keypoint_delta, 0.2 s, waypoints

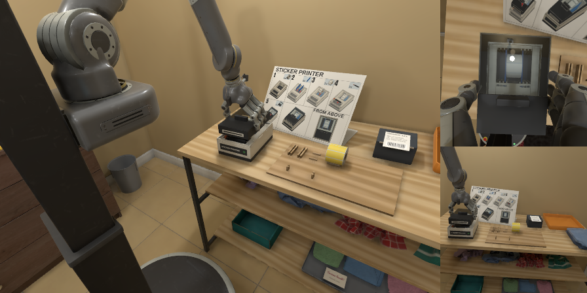R 51 429 915, 17 95 25, 83 0 -56, 133, tips 0 -79 177, 30 77 178, 0 77 178, -30 77 178. Base. Camera 572, -6 52 85, 99 11 0

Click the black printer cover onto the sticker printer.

R501504500512500491488501508t500539503i500479503m500478503r500479503 B500500500
